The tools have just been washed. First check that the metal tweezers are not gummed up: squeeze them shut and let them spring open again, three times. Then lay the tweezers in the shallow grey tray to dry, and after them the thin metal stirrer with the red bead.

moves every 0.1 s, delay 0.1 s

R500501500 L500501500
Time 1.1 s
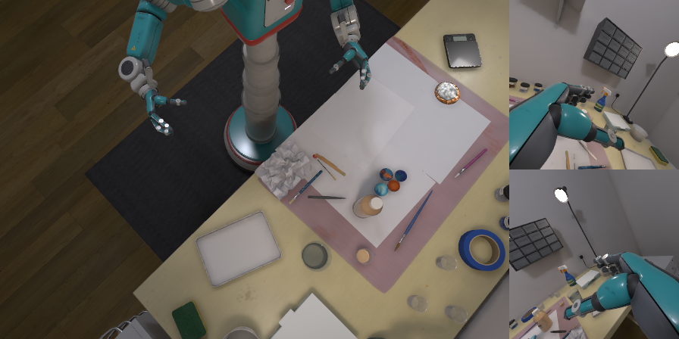C576 R451664325594505466467485407063t510492581i514569582m503570583r492570580l481569568e441652400 L549663347447506416417518553064t510508581i514431582m503430583r492430580l481431568e547667438

Rm500499500
Ri499500500m500487499r500493501l500499501
Rt500500499i497500499m500471490r500472496l501484505
Ri496500498m501463475r501460481l504464497
Rt500500498i497500498m501472471r502465465l505459479
Rr502483468l503473470
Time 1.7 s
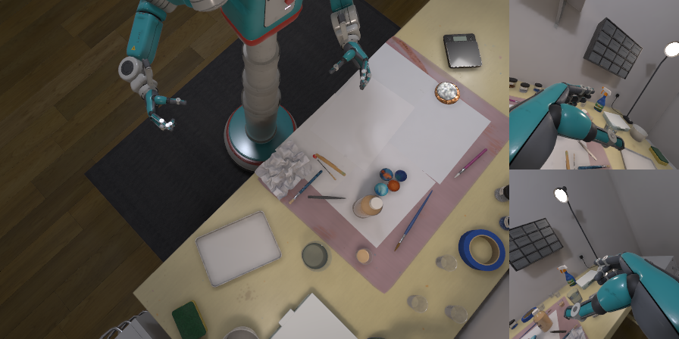C576 R451664325594505466467485407047t510493580i510568582m503532561r493530563l485534566e441652400 L549663347447506416417518553064t510508581i514431582m503430583r492430580l481431568e547667438

Rr501496481l501492475
Rm501499495l500500490
Rm501500496r500500498l500501495
R507501498501499502500t500506497i500491494 L501502501
R518501494502498505500t500512493i500489493 L502502503
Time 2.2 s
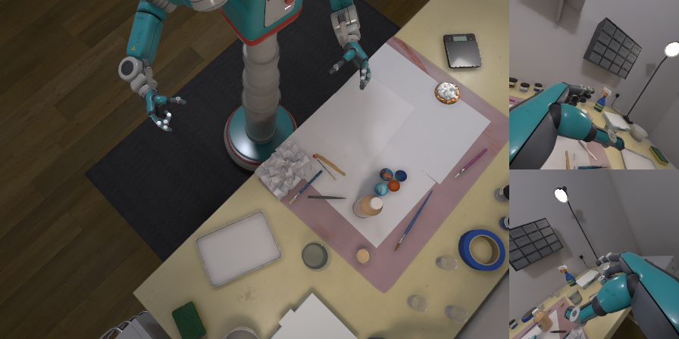C576 R451664324594506467468485407046t510493579i510569580m504529550r494526544l486526541e441652400 L549663347447506416417518553064t510508581i514431582m503430583r492430580l481431568e547667438

R530501489503498508500i500490493 L504501505
R539501485504497510500t500509495i500491497 L506501506
R544502484504497511500t500510498i500491499e479488484 L508501508
R546501483504497510500t500507499i501490500 L510501510
R546501483504497510500i501495500 L511501512
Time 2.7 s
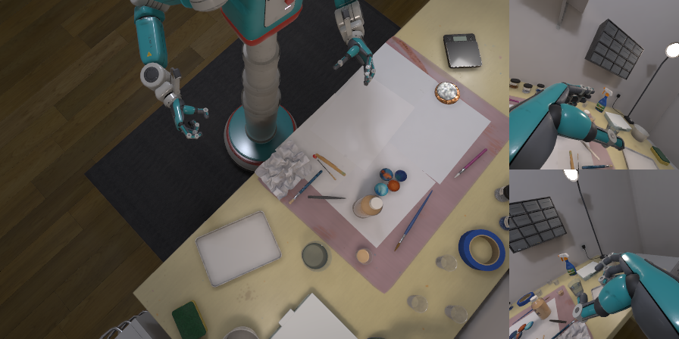C576 R473664316593525473476487404019t510510572i510550573m504529549r494526544l486526539e433648393 L553663351447506416417518553064t510508581i514431582m503430583r492430580l481431568e549665442

R546501483504497510500i500496500 L512502513
R546501483504498509500i500498500e480487437 L513501514
R546502483504498509500t500501500e495495435 L514501515
R545503484504497510500t501503500i501496499 L514501515
R543501485503497509500t501512497i502489495m500500499r500500498l501500499 L514501514
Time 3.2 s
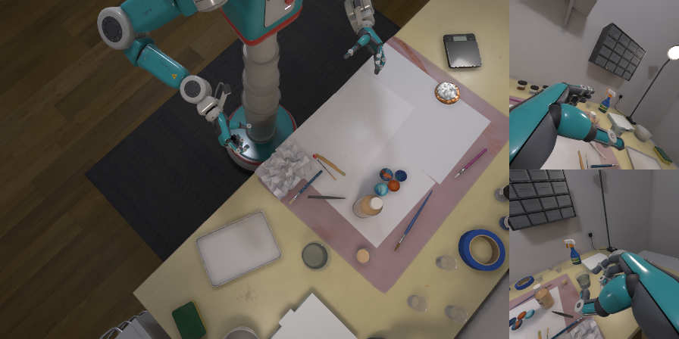C576 R498665307589542481484490402014t510513572i511545573m504529549r494526544l486526539e427644361 L560663358447506416417518553064t510508581i514431582m503430583r492430580l481431568e553659448

R541501485503498509500t501505499i501497498m499500500r500500499l501500500 L513501514
R538502485503498509500t500501500i499504501r499500500e527507457 L512501513
R537502485503498509500m500500501r500500501e533518470 L511502512
R542501485504497509500t500497501e541520473 L510502512
R546500484504497509500e548515472 L510501512
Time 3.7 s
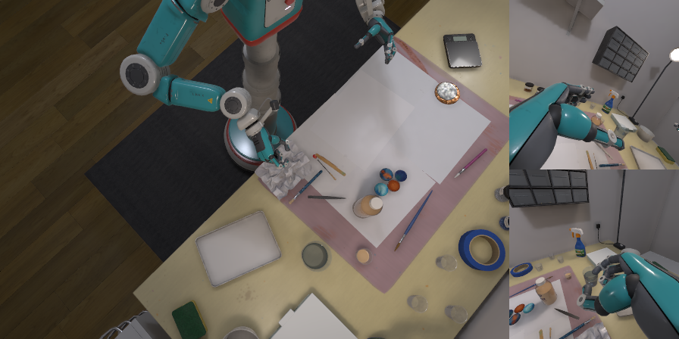C576 R519666299581557488489495401011t511517572i511546573m504529549r494526543l486526539e443651339 L566663365447506415417518553064t510508581i514431582m503430583r492430580l481431568e555655452

R547499484504497509500 L509501511
R544499485504496509500 L508501509
R537499488503497508500 L505501506
R529499490502498506500 L503501504
R516499495501499503500
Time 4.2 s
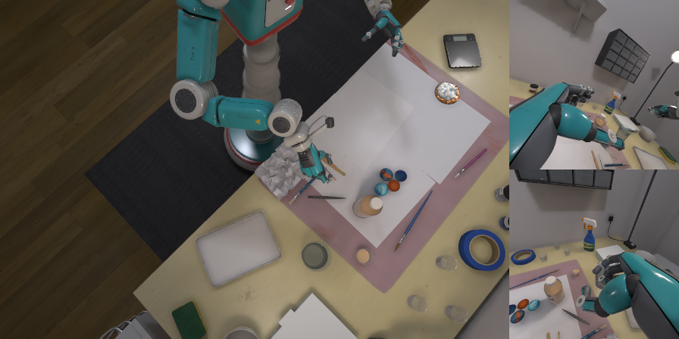C576 R540666292571570496495500400012t511516572i511546573m504529549r494526544l486526539e467653329 L570663369447506415417518553064t510508581i514431582m503430583r492430580l481431568e556652454

R505500499500499501500
R499500500
hold
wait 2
L499502501
R498502501
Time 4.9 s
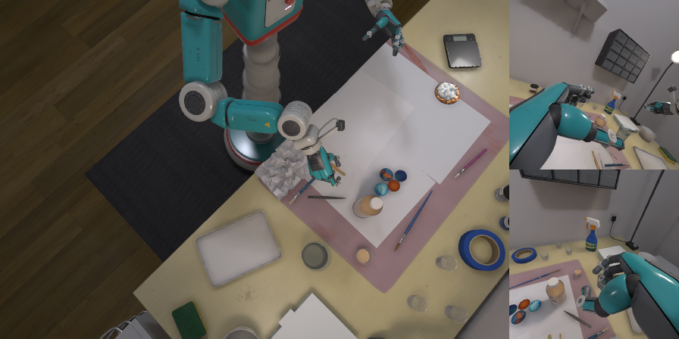C576 R542666291571571497495500400012t511516572i511546573m504529549r494526544l486526539e468653329 L570663369447506415417518553064t510508581i514431582m503430583r492430580l481431568e556652454

L499502501
hold
hold
hold
R499502501 L499502501
R499506501e503509502 L499506501e503503501
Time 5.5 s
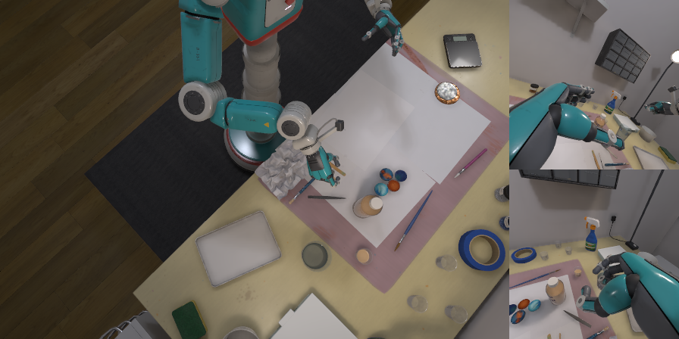C576 R541666291571571497495500400012t511516572i511546573m504529549r494526544l486526539e468653329 L570663369447506415417518553064t510508581i514431582m503430583r492430580l481431568e555652454

R500512500e505519505 L499513501e505508501
R500519500e506526505 L500519500e506513501
R499524501e506529506 L500523500e505517500
R499528501e506531507 L500527500e504519499
R499526501e505528506 L499527501e503519499
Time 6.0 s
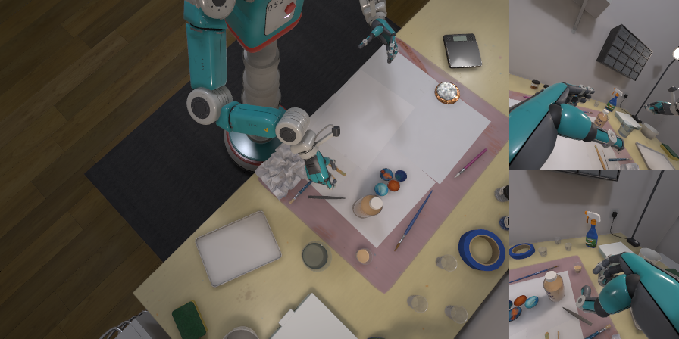C576 R541677291571571497495500400012t511516572i511546573m504529549r494526544l486526539e470667333 L570674369447506415417518553064t510508581i514431582m503430583r492430580l481431568e558660454

R499523501e504525503 L499524501e503518500
R500522501e504524502 L499522501e503517501
R500522500e505524502 L499522500e503517500
R499520500e504523501 L500520500e503517500
R499520500e504523501 L500521500e503517501
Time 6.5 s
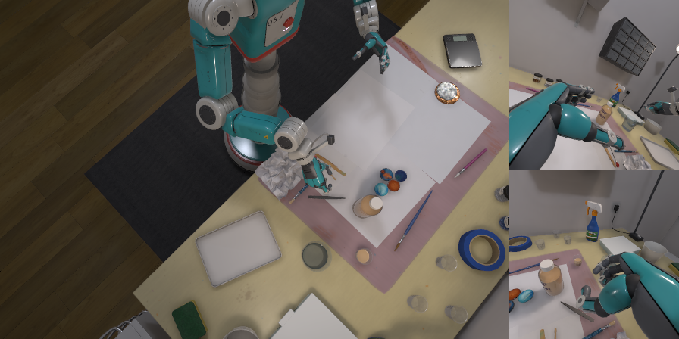C576 R541689291571571497495500400012t511516572i511546573m504529549r494526544l486526539e472681335 L570685369447506415417518553064t510508581i514431582m503430583r492430580l481431568e559670454

R499521501e504524502 L499522501e502517501
R499522501e505524502 L499522501e502517501
R499521501e505524501 L499521500e502517501
R500521500e505524501 L500522500e503518500
R500522500e506524502 L500523500e503518500
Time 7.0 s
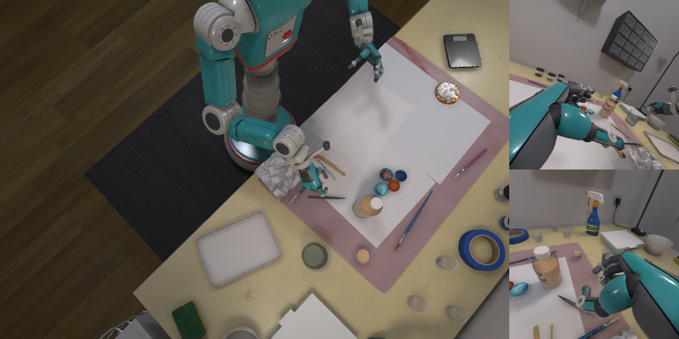C576 R541700291571571497495500400012t511516572i511546573m504529549r494526544l486526539e474695337 L570697369447506415417518553064t510508581i514431582m503430583r492430580l481431568e560680454

R499522501e505524503 L499522501e503517500
R499520501e506524503 L499520501e503516501
R499518501e507524502 L499518500e503516501
R499514500e508522501 L499514500e503513502
R499508500e508514502 L500508501
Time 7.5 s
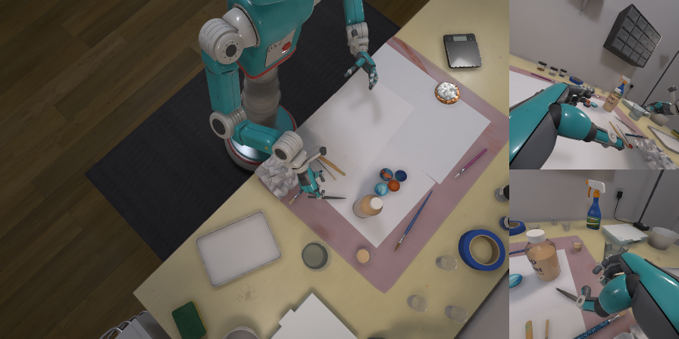C576 R541709291571571497495500400012t511516572i511546573m504529549r494526544l486526539e477708339 L570706369447506415417518553064t510508581i514431582m503430583r492430580l481431568e561689454

Re506505502
R499501501
L499502500
hold
hold
R503507500500500507500
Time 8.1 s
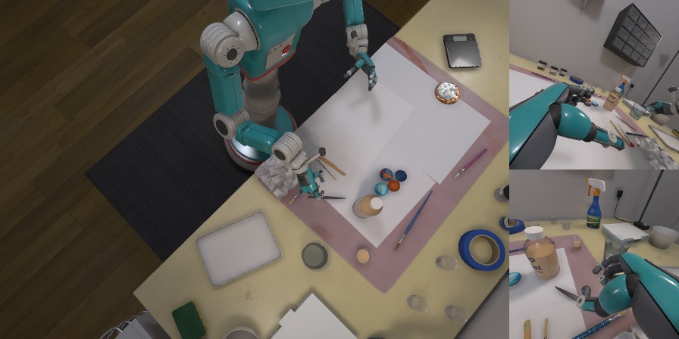C576 R541710291571571497495500400012t511516572i511546573m504529549r494526544l486526539e478710339 L570707369447506415417518553064t510508581i514431582m503430583r492430580l481431568e561690454

R507512499501500514500
R509515498501500518500
R510517497500500518500
R510519497500500518500
R510520498501500517500
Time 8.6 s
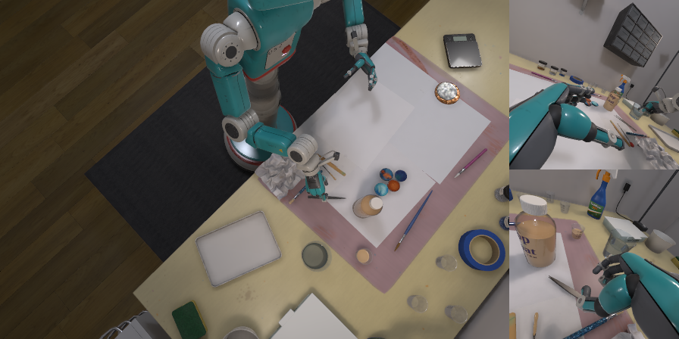C576 R546718290546589498495500400012t511516572i511546573m504529549r494526544l486526539e487706336 L570707369447506415417518553064t510508581i514431582m503430583r492430580l481431568e561690454

R510521498501500517500e520487492
R510521498500500517500e519484491
R507522498500500515500e518486494
R506521499501501512500e517490498
R503513499500500507500e512494500
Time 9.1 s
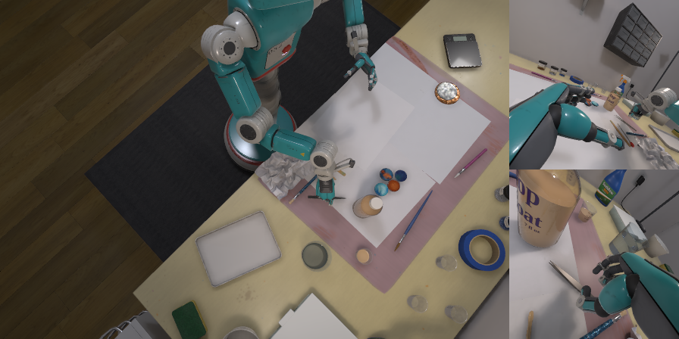C576 R550729289519598499495500400012t511516572i511546573m504529549r494526544l486526539e496700333 L570707369447506415417518553064t510508581i514431582m503430583r492430580l481431568e561690454

R501505500500500502500e505498500
hold
hold
R500508499
R501516498
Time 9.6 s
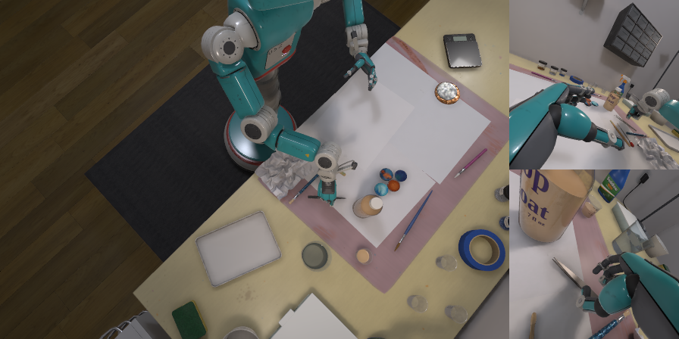C576 R550732288517599499495500400012t511516572i511546573m504529549r494526544l486526539e498699333 L570707369447506415417518553064t510508581i514431582m503430583r492430580l481431568e561690454

R501517499
R500514500
R499511500
R499508500
R500505500
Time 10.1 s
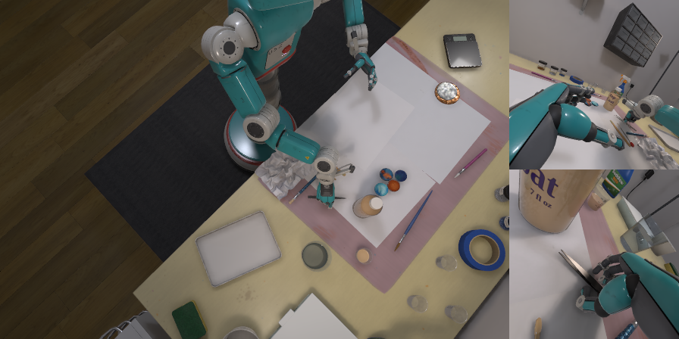C576 R550738288517598499495500400012t511516572i511546573m504529549r494526544l486526539e499700334 L570707369447506415417518553064t510508581i514431582m503430583r492430580l481431568e561690454

R500502500
hold
hold
hold
R499502500
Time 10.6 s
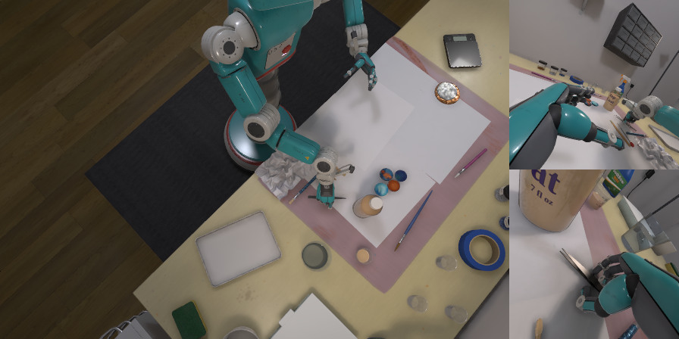C576 R551738288517598499495500400012t511515572i511546572m504529549r494526544l486526539e499699335 L570707369447506415417518553064t510508581i514431582m503430583r492430580l481431568e561690454

R499503500
hold
Rt500501501i500500501
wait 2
R500500500
R500498500t500505501i500495501
Rt500505500
R499499501i501494500
Ri501494499
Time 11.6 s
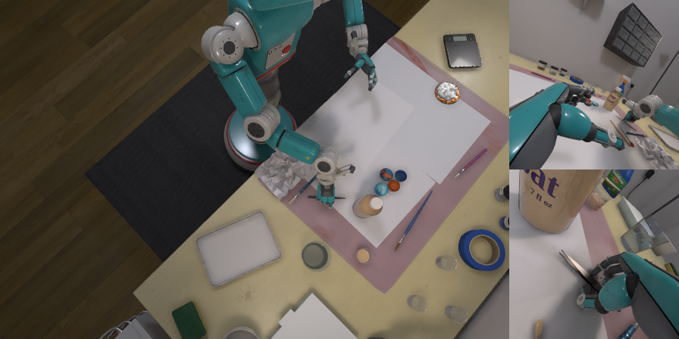C576 R551738288517598499495500400006t511520573i511542574m504529549r494526544l486526539e499699334 L570707369447506415417518553064t510508581i514431582m503430583r492430580l481431568e561690454

R499501500t500501499i501494499
Rt500502500i500494500
Rt500503500i500495500
Rt501500500i500499499
Rt501504498i501496497m500500499r500500499l500500499
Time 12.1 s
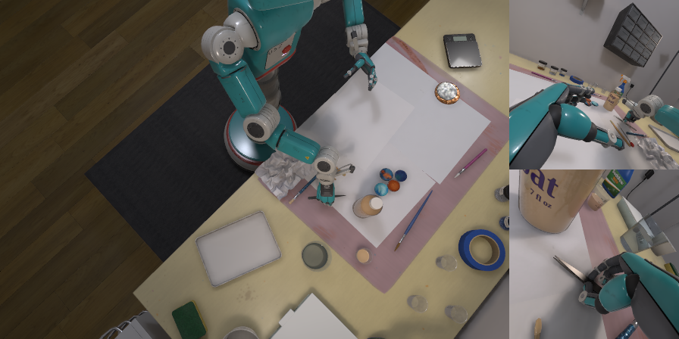C576 R551737288517598499495500400001t511521573i512535574m504529549r494526544l486526539e499699334 L570707369447506415417518553064t510508581i514431582m503430583r492430580l481431568e561690454

Rt501505497i501495496m500500498r500500498l500500498
Rt501506497i501494497
Rm500500498r500500498
Rm500500498r500500498l500500498
Rm500500498
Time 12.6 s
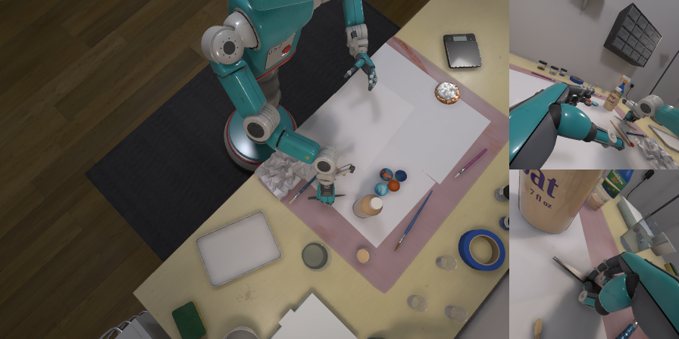C576 R551737288517598499495500400001t511521572i512535573m504529547r494526542l486526538e499699334 L570707369447506415417518553064t510508581i514431582m503430583r492430580l481431568e561690454

hold
Rm500500498r500500498l500500499
hold
R499504500
R499507500
Rm500500499r500501500l500501499
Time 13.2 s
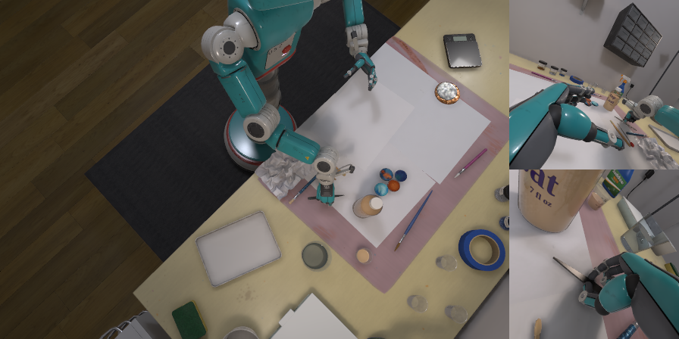C576 R551738288517598499495500400001t511521572i512535573m505529544r494526539l486526535e499699334 L570707369447506415417518553064t510508581i514431582m503430583r492430580l481431568e561690454

hold
hold
R500499501
R499494501
R499495501
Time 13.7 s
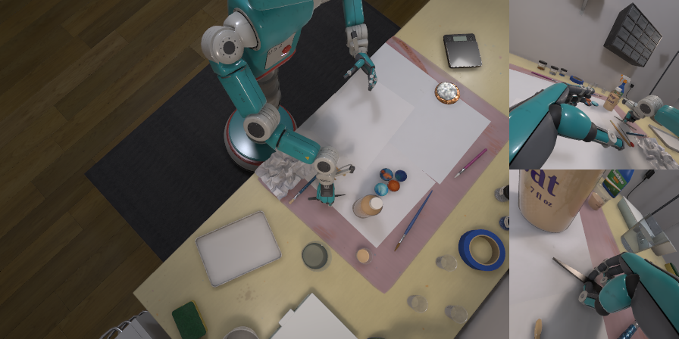C576 R551737288517598499495500400001t511521572i512535573m505529543r494527539l486527535e499699334 L570707369447506415417518553064t510508581i514431582m503430583r492430580l481431568e561690454

hold
R500500500
hold
R499501500
R499506500
R499510500
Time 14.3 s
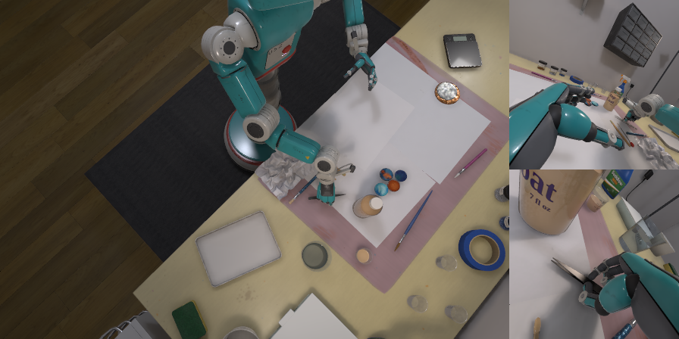C576 R550737288517598499495500400001t511521572i512535573m505529543r494527539l486527535e499700334 L570707369447506415417518553064t510508581i514431582m503430583r492430580l481431568e561690454

R500508500
hold
hold
R499499501
R499494501
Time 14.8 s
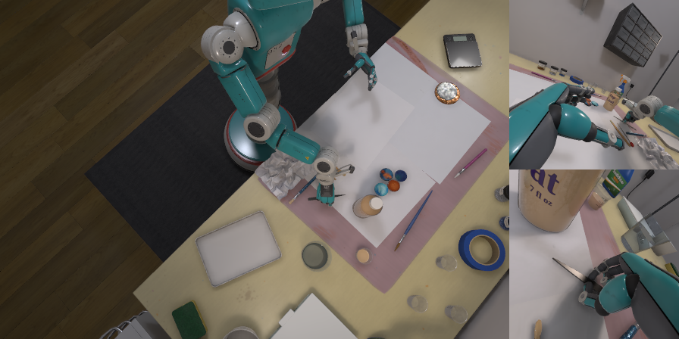C576 R551738288517598499495500400001t511521572i512535573m505529543r494527539l486527535e500699335 L570707369447506415417518553064t510508581i514431582m503430583r492430580l481431568e561690454

R499495501
hold
R500505500
R500510500
R499508500
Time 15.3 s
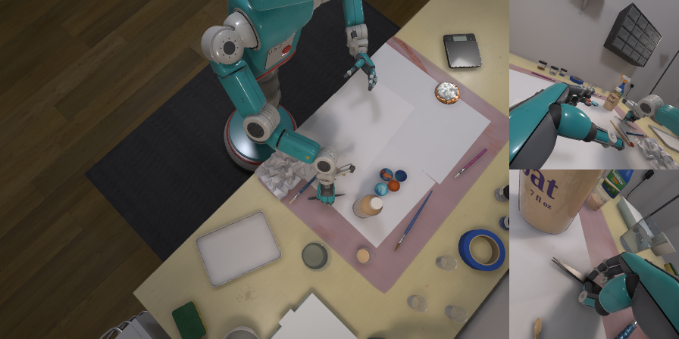C576 R551738288517598499495500400001t511521572i512535573m505529543r494527539l486527535e500700335 L570707369447506415417518553064t510508581i514431582m503430583r492430580l481431568e561690454

hold
hold
R499499501
R499494501
R499492500
R499491500
